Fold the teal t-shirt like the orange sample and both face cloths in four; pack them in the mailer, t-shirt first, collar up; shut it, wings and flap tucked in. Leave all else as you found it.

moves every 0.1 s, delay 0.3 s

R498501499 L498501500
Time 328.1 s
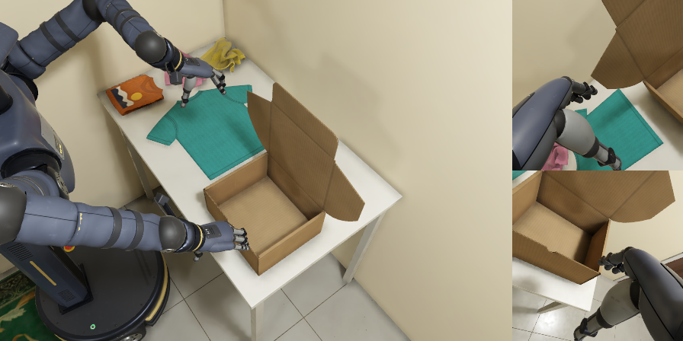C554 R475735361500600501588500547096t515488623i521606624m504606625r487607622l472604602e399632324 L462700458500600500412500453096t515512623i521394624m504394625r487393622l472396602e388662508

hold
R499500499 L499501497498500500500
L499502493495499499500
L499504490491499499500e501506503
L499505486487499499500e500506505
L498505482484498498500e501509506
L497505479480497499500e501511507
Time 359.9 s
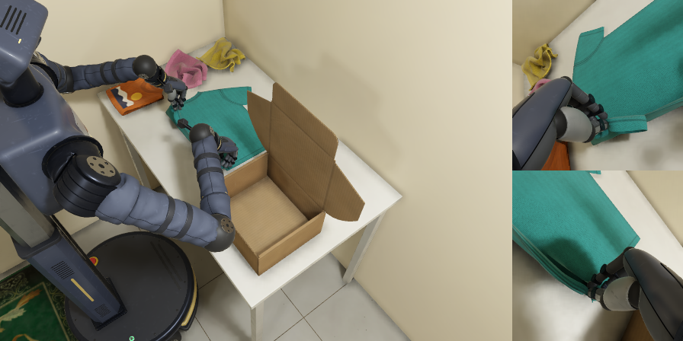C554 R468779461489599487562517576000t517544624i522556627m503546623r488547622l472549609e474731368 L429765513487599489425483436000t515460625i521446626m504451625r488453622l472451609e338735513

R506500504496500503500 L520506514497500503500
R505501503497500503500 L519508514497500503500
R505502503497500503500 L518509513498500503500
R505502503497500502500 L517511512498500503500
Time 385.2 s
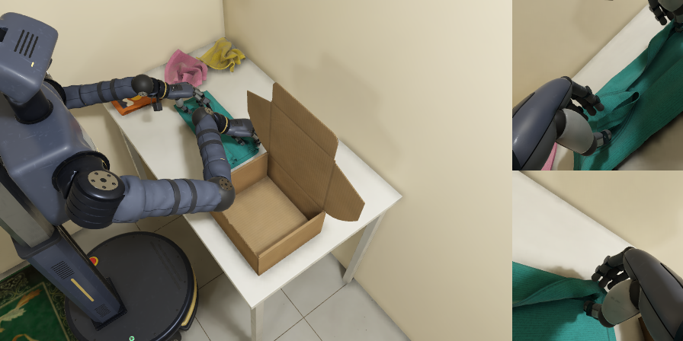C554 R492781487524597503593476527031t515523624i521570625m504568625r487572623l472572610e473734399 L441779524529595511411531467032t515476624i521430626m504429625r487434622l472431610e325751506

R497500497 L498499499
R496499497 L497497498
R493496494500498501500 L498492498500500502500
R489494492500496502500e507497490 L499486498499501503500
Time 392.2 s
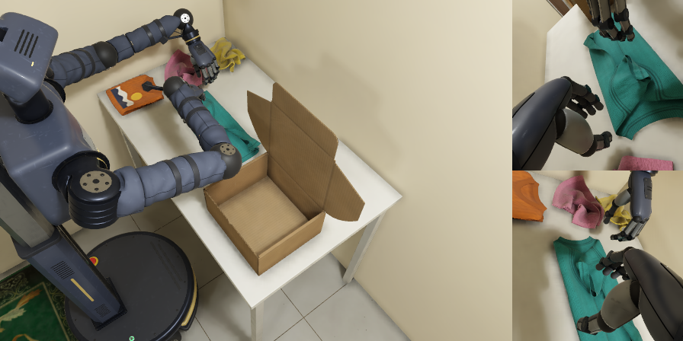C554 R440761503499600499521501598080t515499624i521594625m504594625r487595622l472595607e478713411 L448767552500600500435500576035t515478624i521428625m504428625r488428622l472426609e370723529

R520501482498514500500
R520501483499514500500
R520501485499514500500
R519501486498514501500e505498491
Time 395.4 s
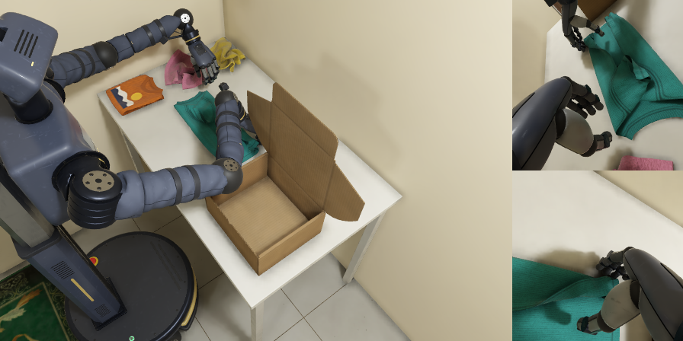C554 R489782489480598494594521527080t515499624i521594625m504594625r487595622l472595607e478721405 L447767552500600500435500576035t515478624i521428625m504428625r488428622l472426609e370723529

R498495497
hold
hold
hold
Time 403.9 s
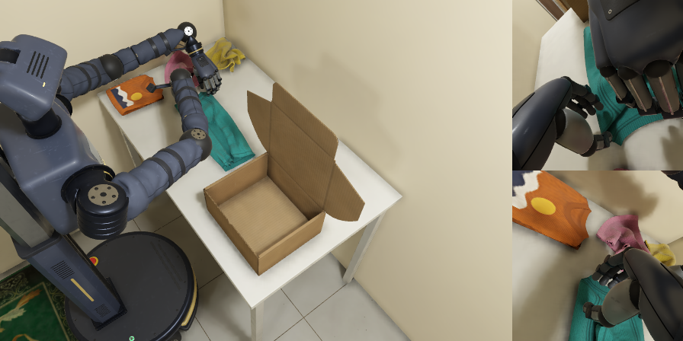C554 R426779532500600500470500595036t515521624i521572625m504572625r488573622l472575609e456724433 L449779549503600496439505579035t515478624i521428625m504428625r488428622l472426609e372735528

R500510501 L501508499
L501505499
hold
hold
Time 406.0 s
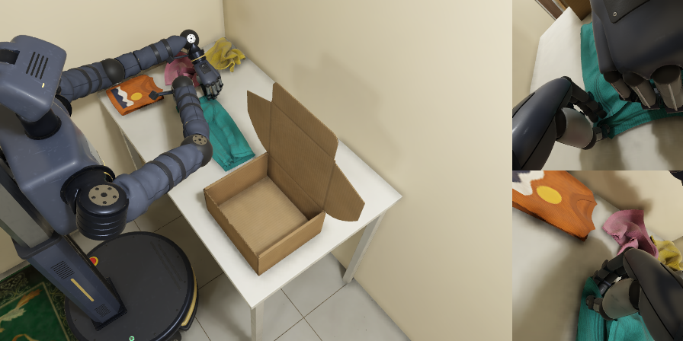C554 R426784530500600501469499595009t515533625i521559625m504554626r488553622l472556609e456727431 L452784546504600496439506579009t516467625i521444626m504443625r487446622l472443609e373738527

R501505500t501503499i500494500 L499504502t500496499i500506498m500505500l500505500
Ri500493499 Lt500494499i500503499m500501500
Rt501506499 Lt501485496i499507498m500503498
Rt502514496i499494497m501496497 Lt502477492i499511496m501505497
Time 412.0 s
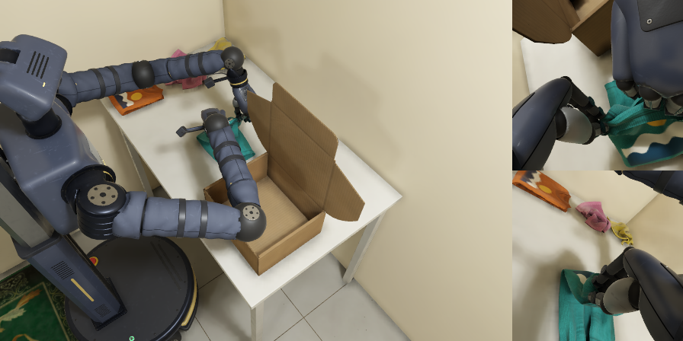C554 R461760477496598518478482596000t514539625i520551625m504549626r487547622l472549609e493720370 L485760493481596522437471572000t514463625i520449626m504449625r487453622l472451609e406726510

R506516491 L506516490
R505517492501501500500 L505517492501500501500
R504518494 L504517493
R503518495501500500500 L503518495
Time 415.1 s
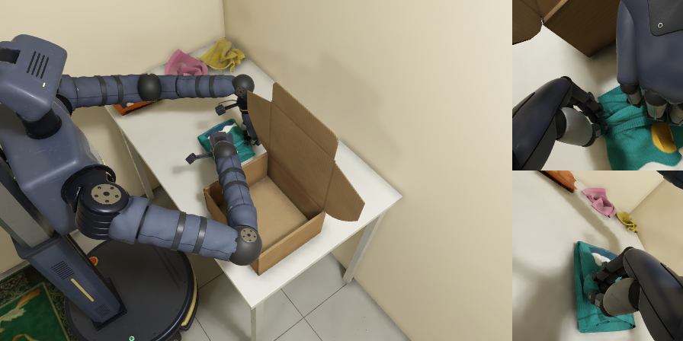C554 R466777468496598521480479596005t515538624i521558626m503558626r487558622l472559609e491727358 L491777484478594526438466570007t515463624i521442626m504441625r487442622l471441610e411731500

R500494499499500500500 L501494499499500500500
R500490499 L501489500498500499500
R499487500498500500500 L500485501498500498500
R498484500497500500500 L500483502498500498500
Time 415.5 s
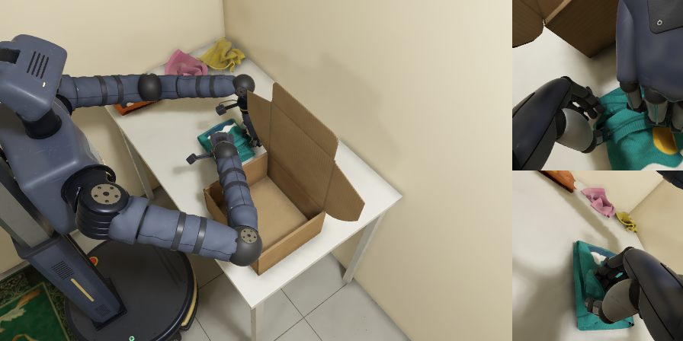C554 R466777468496598520480479596021t515529624i521565625m504565625r487564622l472566609e491726357 L491776484478594525438466570021t515471624i521435625m504435625r488436622l472433609e412731500

R497482501496501499500 L500482503497500497500
R496483502495503499500 L499483505495500496500
R495484503495504499500 L497485507495500495500
R493485504495503499500 L496486508495500496500
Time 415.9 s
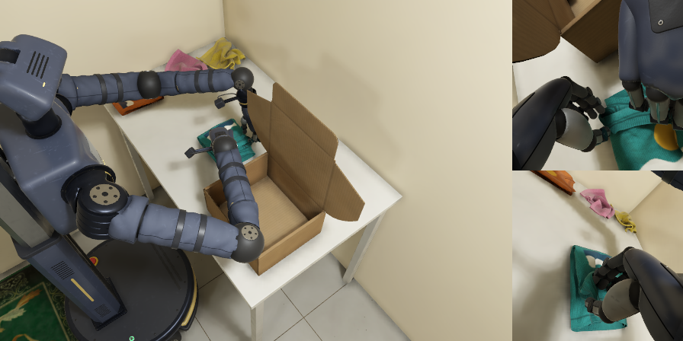C554 R466771467496598517480483596021t515529624i521565625m504564626r487565622l472567609e492723358 L492770484480595522437470571020t515471624i521435625m504436625r487435622l472433609e412729501

R493487505495503499500 L497488508496500497500
R494490504 L498491507497499497500
R496495502498501500500 L498495504498500498500
R499498501
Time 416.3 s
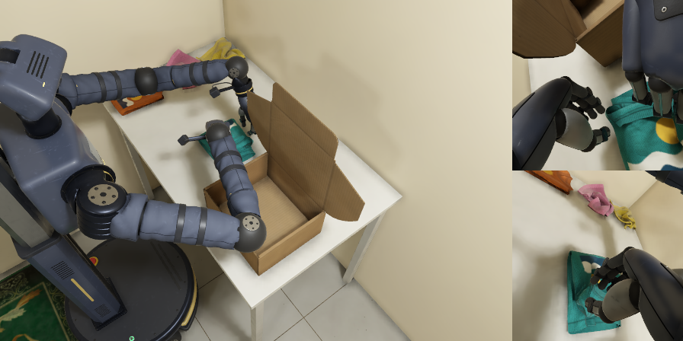C554 R463764468499600510484490598021t515529624i521565625m504564626r487565622l472567609e493720363 L491763487487598515435480573020t515471624i521435625m504436625r487435622l472433609e408729505

hold
hold
hold
hold
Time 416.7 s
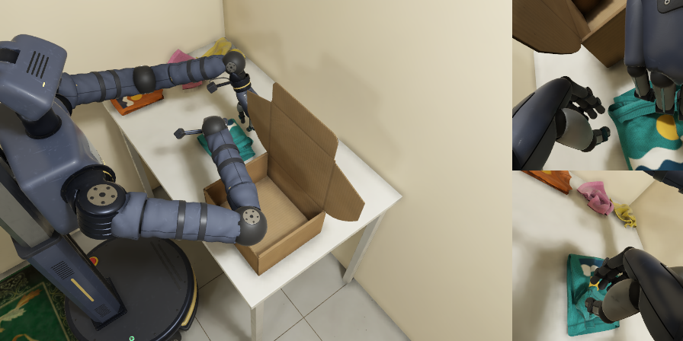C554 R462762469499600507486493599021t515529624i521565625m504564626r487565622l472567609e494718367 L490762488489599513435483574020t515471624i521435625m504436625r487435622l472433609e407730507

Rt500497500i500503500m500503500r500504500l500504500 L498498504499498500500t500503500i500497500m500497500r500496500l500496500
Rt500489500i500511500m500511500r500510500l500511500 L495497509499497499500t500508500i500493500m500493500r500492500l500492500
Ri500510500r500511500 L493497512499497499500m500493500
L492496513499497499500t500505500e490500511
L491496514499496498500e488500513
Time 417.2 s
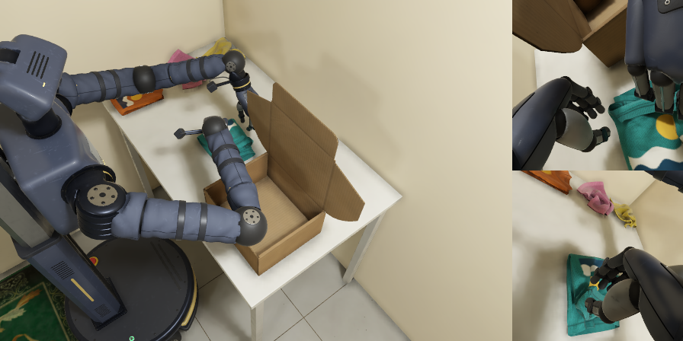C554 R462762469499600507486493599023t515528624i521566625m504566626r487567622l472569609e494718367 L490761489489599512433484573023t515472624i521434625m504434625r487433622l472431609e406730508

L491495515499496498500
R500500503498499499500 L490495515498496498500
R500500506496497499500 L489495516498495499500
R501500508495495499500 L489496517498495499500
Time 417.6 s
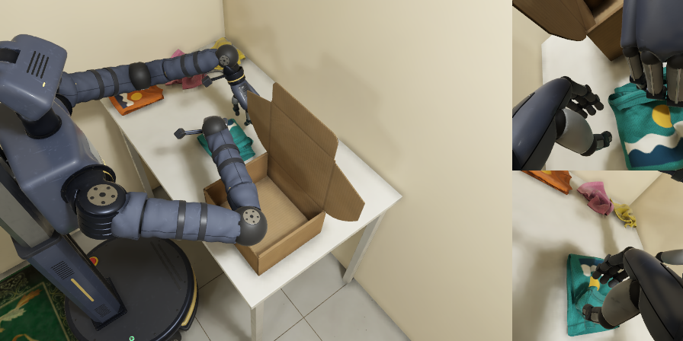C554 R462762469499600507486493599042t515518624i521575625m504575626r487576622l472577609e494718367 L487760494490599511430486570035t515478624i521428625m504428625r487428622l472426609e401730513

R501500509494494498500 L489495517498495498500
R501500509493494498500 L488496517498495498500
R501500510492493498500 L487496517498494498500
R502500510492493497500 L487496517498494498500
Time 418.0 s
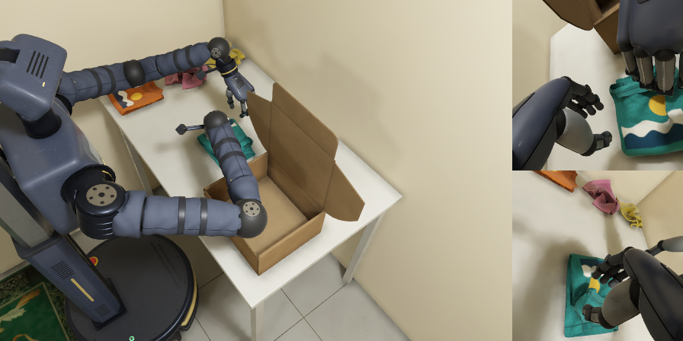C554 R463762472500600501481499598042t515518624i521575625m504575626r487576622l472578609e494717371 L482757502493599507424490564035t515478624i521428625m504428625r487427622l472426609e396732517

R503500510492493497500 L487497517499494498500
R504501509491492497500 L487498517499493499500
R504502509491492497500 L487498516499492499500
R505502508491493497500 L487498516499492499500
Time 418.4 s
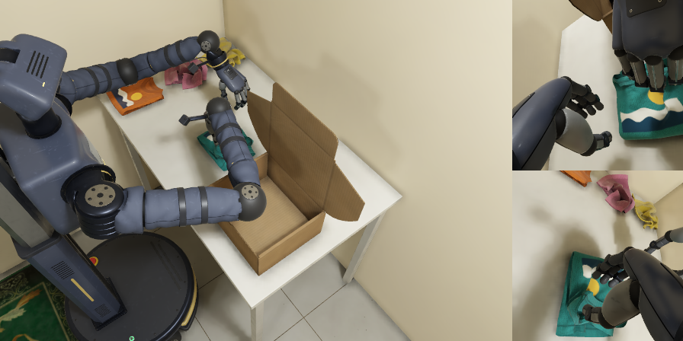C554 R464762475505599489471512595042t515518624i521575625m504575626r487576622l472578609e493714381 L476756509495600503419494558035t515478624i521428625m504428625r487427622l472426609e388734521

R506503507491493497500e494490524 L487498516500492499500
R508505506491494496500 L486498515500491500500
R509508506491494495500 L485498514500491500500
R508511506491495495500 L485498514500491499500
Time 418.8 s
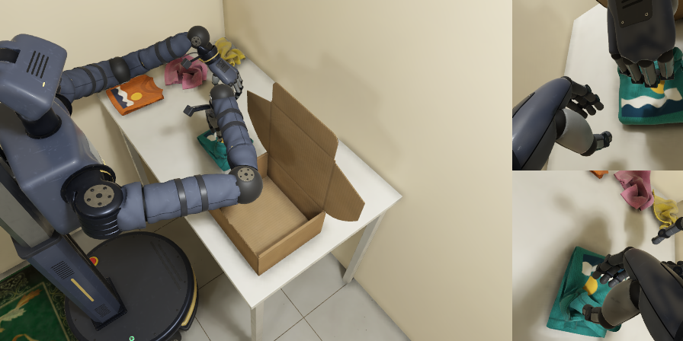C554 R466763478510597478462524589042t515518624i521575625m504575626r487576622l472578609e491711391 L471755515497600502413496549035t515478624i521428625m504428625r487427622l472426609e381735525

R507513505492495495500 L486498513500492499500
R505513504493496496500 L486499513500492500500
R503514502495497497500 L486499512500491500500
R503516498 L485499511499492499500
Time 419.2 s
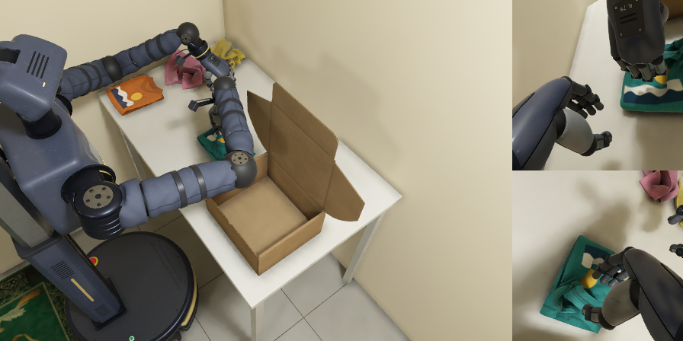C554 R470767481520592465456540580042t515518624i521575625m504575626r487576622l472578609e488708401 L464754522498600501406498535035t515478624i521428625m504428625r487427622l472426609e373736528

R504516494 L485498510499492499500
R505510492500500500500 L486499510500492500500
R505503492 L487499509500493500500
R506500492 L487499508500493500500
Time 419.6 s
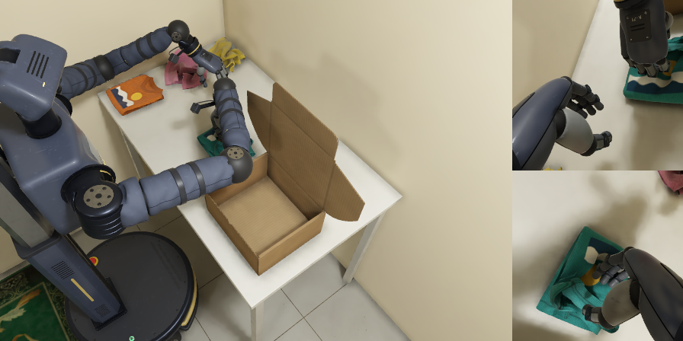C554 R472773481524588460455547576042t515518624i521575625m504575626r487576622l472578609e485710406 L458754528499600500403499524035t515478624i521428625m504428625r487427622l472426609e365737530

R507500491 L487500508500493500500
R507500489 L488499507500494499500
R508500489 L489499506500494499500
R507498490 L490500505500494500500
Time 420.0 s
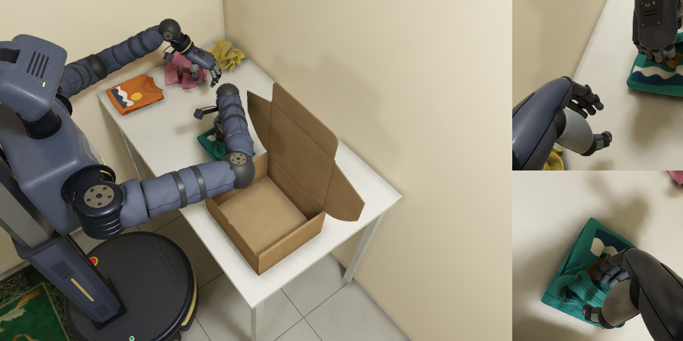C554 R474775477524588460455547576042t515518624i521575625m504575626r487576622l472578609e486712403 L452753531499600500401499512035t515478624i521428625m504428625r487427622l472426609e358737531

R506496491 L490500505500495500500
R505495492 L491500505500495500500
R505495494 L493500504500496500500
R503497496 L496500502
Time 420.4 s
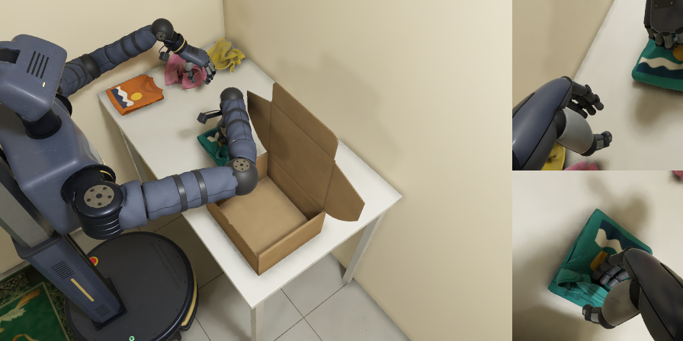C554 R477775473524589460455546576042t515518624i521575625m504575626r487576622l472578609e489712398 L448753534500600500400500503035t515478624i521428625m504428625r487427622l472426609e352737531

hold
R500500500
hold
hold
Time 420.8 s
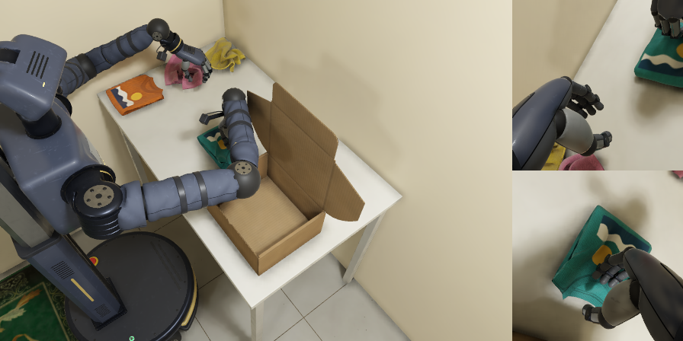C554 R479773471524589460455546576042t515518624i521575625m504575626r487576622l472578609e490711395 L445753536500600500400500499035t515478624i521428625m504428625r487427622l472426609e349737532

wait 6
R498494499502501501500t500503500i500497500m500497500r500497500l500498500e502496497
R497488498504503502500t500504500i500498500m500498500r500496500l500497500e504494492
R496485496505504503500t501512498i500494499m500496499e505495487
R494485495506504504500t500503500i500498500m500498500e505497485
R493485494507505504500t501508499i500495499m500496499e506496481
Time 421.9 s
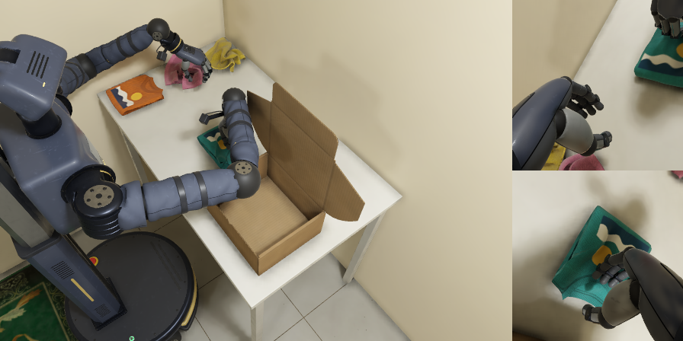C554 R479772471523589461455546577041t515518624i521575625m504575626r487576622l472577609e490710395 L445753536500600500400500499035t515478624i521428625m504428625r487427622l472426609e349737532

R491484493507506503500t499496501i500501500m501500500e506496479
R488484492507507503500m500501500
R485483491507508503500i500503501
R483484488507509502500
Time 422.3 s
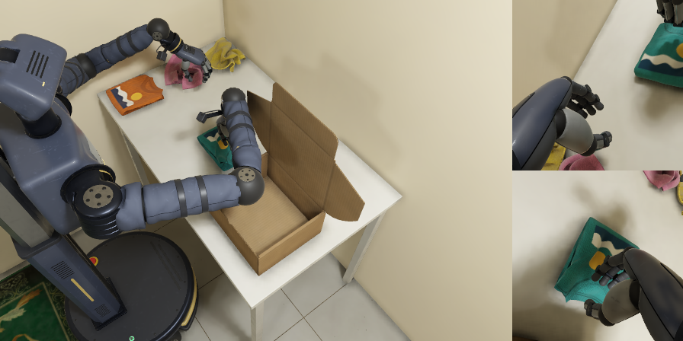C554 R476766469517593468458536583030t515526624i521570625m504571625r487573622l472575609e493708388 L445753536500600500400500499035t515478624i521428625m504428625r487427622l472426609e349737532

R481484487507510502500t500499500
R479486485507510503500
R478487485508509503500
R478489485507509502500
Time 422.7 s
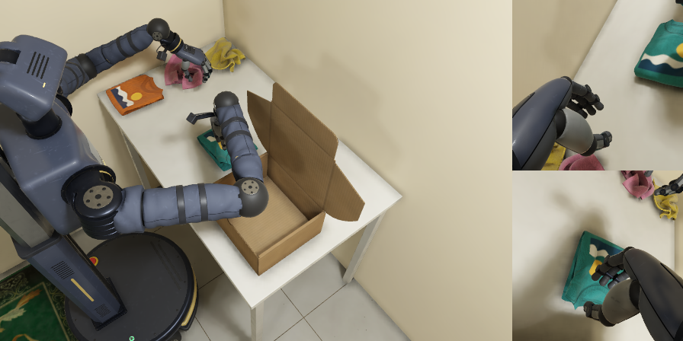C554 R470759465510597477467525591034t515523624i521572625m504572625r487573622l472575609e495707379 L445753536500600500400500499035t515478624i521428625m504428625r487427622l472426609e349737532

R478491486507509502500
R479494487506510502500
R480497488505510501500
R481498489504510501500
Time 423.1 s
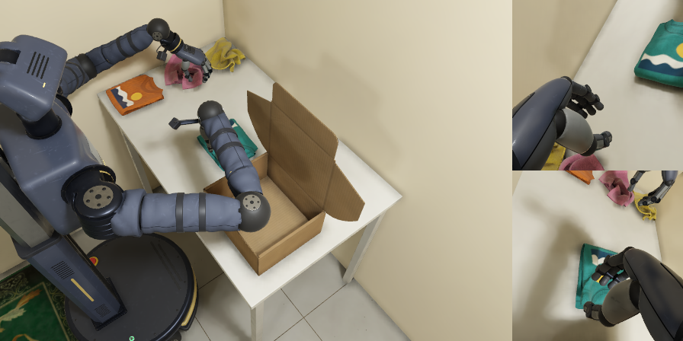C554 R461754460504599486479515597035t515522624i521572626m504572625r487573622l472575609e495707369 L445753536500600500400500499035t515478624i521428625m504428625r487427622l472426609e349737532

R481498490503510501500e500499499
R483498491503509500500
R484499492503508500500
R486500493502507500500
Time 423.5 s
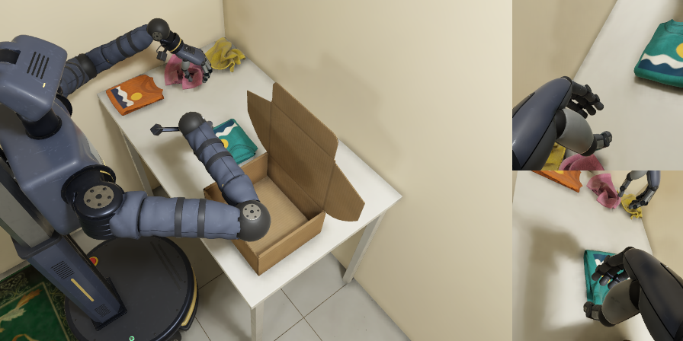C554 R451751454501600495495505600035t515522624i521572626m504572625r487573622l472575609e495708364 L445753536500600500400500499035t515478624i521428625m504428625r487427622l472426609e349737532

R488500495501506500500
R493500497501503500500
hold
hold
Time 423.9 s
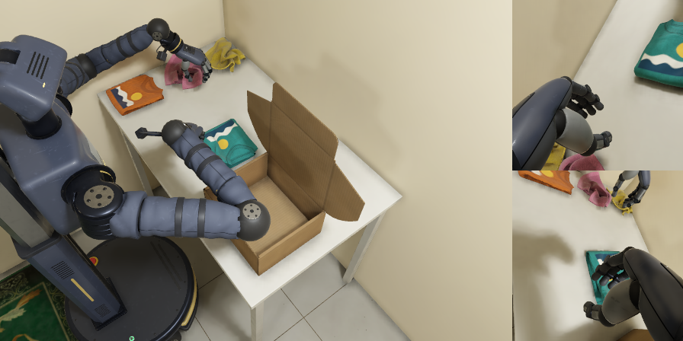C554 R444751451500600500508500600035t515522624i521572626m504572625r487573622l472575609e495709365 L445753536500600500400500499035t515478624i521428625m504428625r487427622l472426609e349737532

hold
hold
L497500504500497499500t500496500i500501500m500501500r500503500l500503500
L494501509500495499500t501491499i500503500m500502500
L491501513500493500500t500497500i500501500m500501500
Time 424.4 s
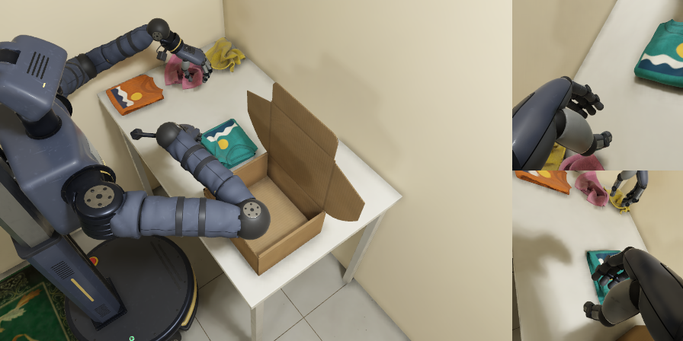C554 R442751450500600500510500599035t515522624i521572626m504572625r487573622l472575609e495709366 L445753536500600500400500499035t515478624i521428625m504428625r487427622l472426609e349737532

L491502514500492500500t500493498i500504499m500503499
L491504514500492499500t500503500i500501500m500501500
L490505515500491499500
L490506516500490499500t500505501i500499501
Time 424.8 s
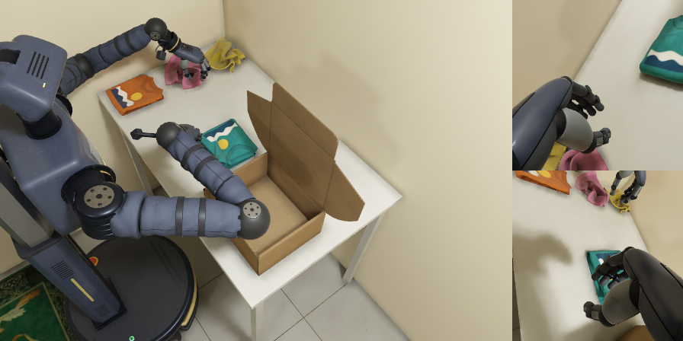C554 R442751450500600500510500599035t515522624i521572626m504572625r487573622l472575609e495709366 L443753539501600500400501492027t515472624i521430625m504430625r487430622l472428609e346737532

L489509516500490500500
L490511516500490500500e486497499
L490512516501489499500e486498499
L490513515501488499500
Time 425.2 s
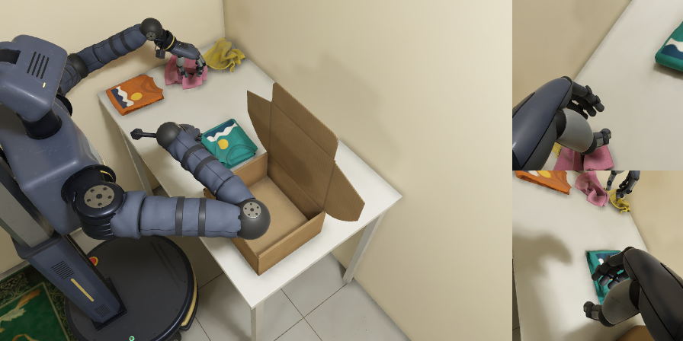C554 R442751450500600500510500599035t515522624i521572626m504572625r487573622l472575609e495709366 L439756546502600500402502479029t515475624i521431625m504430625r487430622l472428609e340737532

L491514514500488500500
L492514513500489500500
L492516512501489499500
L492518511501490499500
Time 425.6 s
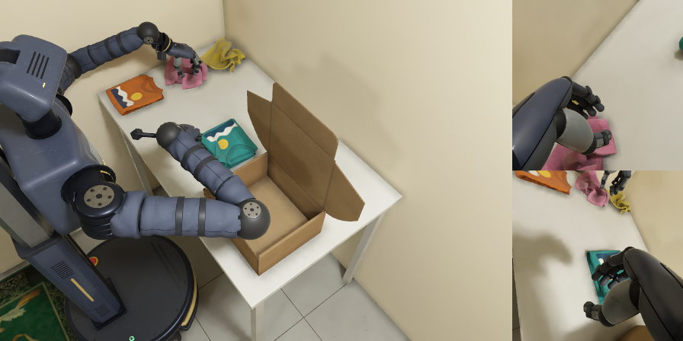C554 R442751450500600500510500599035t515522624i521572626m504572625r487573622l472575609e495709366 L434761552503600501407503463030t515475624i521431626m504430625r487430622l472428609e335737531

L493521510500491499500
L494524509501492499500
L495525507501493499500
L497524504500495500500
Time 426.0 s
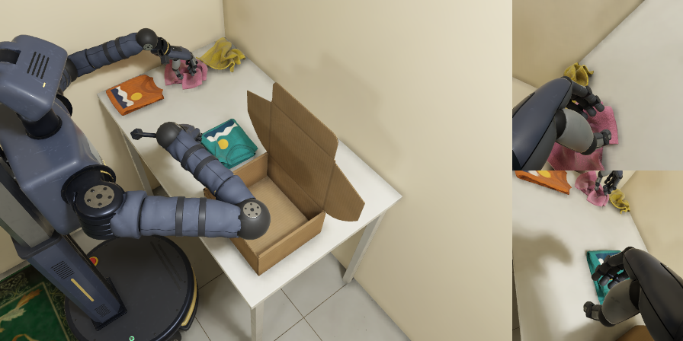C554 R442751450500600500510500599035t515522624i521572626m504572625r487573622l472575609e495709366 L431768558504600502414504448030t515475624i521431626m504430625r487430622l472428609e331738529

L499522502500497500500
L500519500
L500516500
L500509499
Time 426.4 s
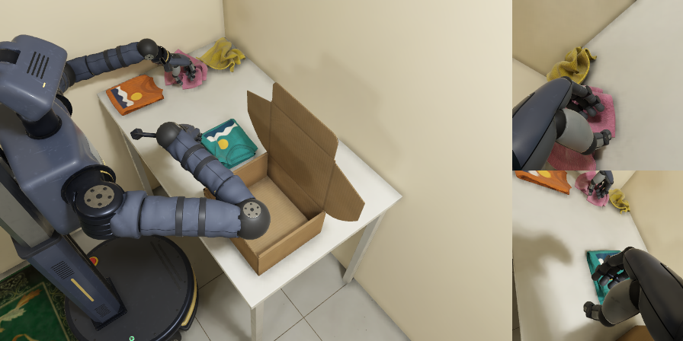C554 R442751450500600500510500599035t515522624i521572626m504572625r487573622l472575609e495709366 L429778561505600502420505440030t515475624i521431626m504430625r487430622l472428609e329742527

L500503499
hold
R500500500
Lt500496500i500505499m500504500r500505500l500505500
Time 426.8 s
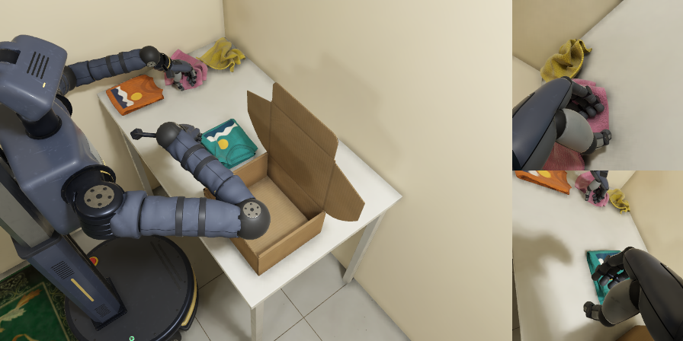C554 R442751450500600500510500599035t515522624i521572626m504572625r487573622l472575609e495709366 L429784561505600503421505439030t515475624i521431626m504431625r487430622l472428609e329744525

L501502500i500506500m500505500r500506500
L501503501t500496500r500506500l500505500
L501503501t500496500i500505500m500505500r500506500l501505500
L501503501t500496500i500506500m500505500r500506500l501505500
L501503501i500506500r500506500l500505500
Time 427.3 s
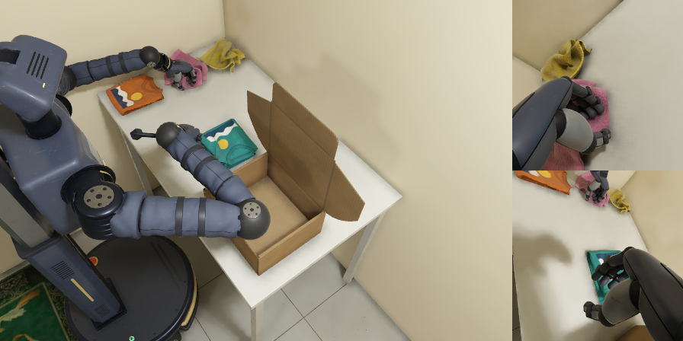C554 R442751450500600500510500599035t515522624i521572626m504572625r487573622l472575609e495709366 L429785561505600503421506439024t515473624i521434625m504433625r487434622l472432609e329744525

L501503500t500496500i500506500m500505500r500506500l500504500
L501503500t500496500i500507499m500504500r500506499l500504500
Lt500496500i500507499m500504500r500506499l500505500
L501503501t500496500i500507499m500504500r500506500l500505500
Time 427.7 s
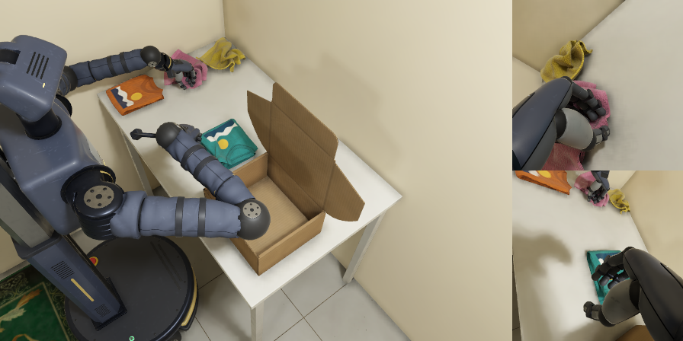C554 R442751450500600500510500599035t515522624i521572626m504572625r487573622l472575609e495709366 L430785562505600503421506439014t515469624i521440626m504439625r487441622l473438609e330745525

Lt500495500m500504501r500505500l500505500
L501503501t500494500i500506499m500504501r500505500l500505500
Lt500493500i500506499m500505501l500505500
Lt501498499m500505500l500505500
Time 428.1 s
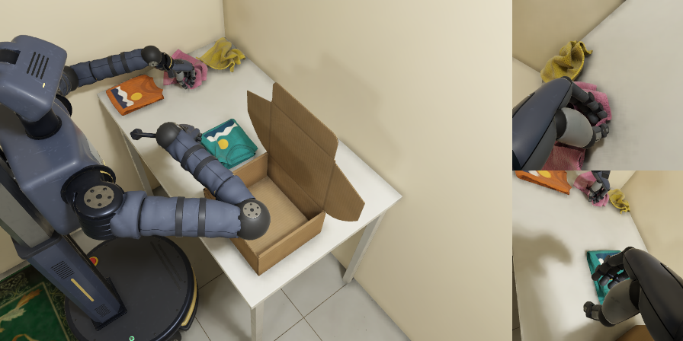C554 R442751450500600500510500599035t515522624i521572626m504572625r487573622l472575609e495709366 L430784562505600503421506439006t515466625i521446626m504444625r487448622l472444609e331745525

L500504500t501495499i499504499
Lt502484496i498508498m500504498
Lt503475492i498511496m501505497
Lt504469488i498515494m501507496
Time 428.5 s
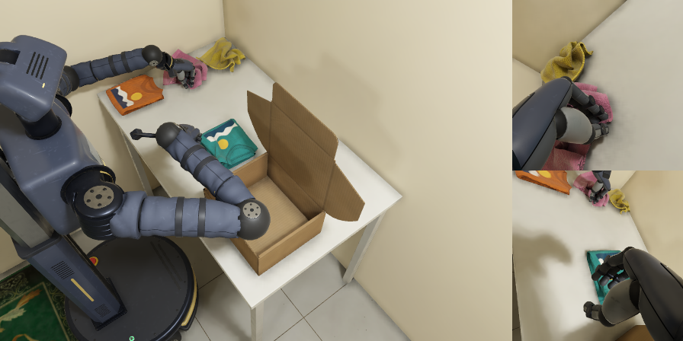C554 R442751450500600500510500599035t515522624i521572626m504572625r487573622l472575609e495709366 L431784563505600503421506439002t514466626i522448626m504448626r487453622l472450609e332745525

hold
hold
hold
L499503500
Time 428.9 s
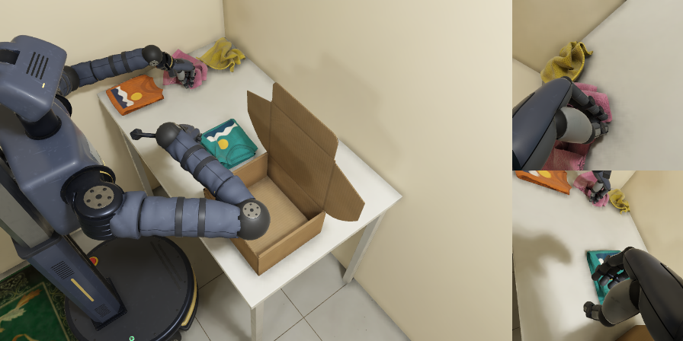C554 R442751450500600500510500599035t515522624i521572626m504572625r487573622l472575609e495709366 L431784563505600503421506439000t514463626i521448626m504449626r487453622l472451609e332745525

L500498500500500500500
L500493499500501500500
L500487499501502499500
L501482498501502498500
L502480497501502498500
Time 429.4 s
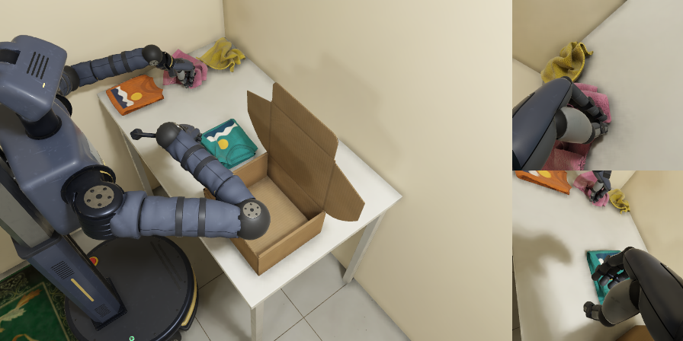C554 R442751450500600500510500599035t515522624i521572626m504572625r487573622l472575609e495709366 L431784563505600503421506439000t514463625i519449626m504449626r487453622l472451609e332745526

L502480497501502499500
L502479497501503499500
L503478496501503498500
L503477494501503498500
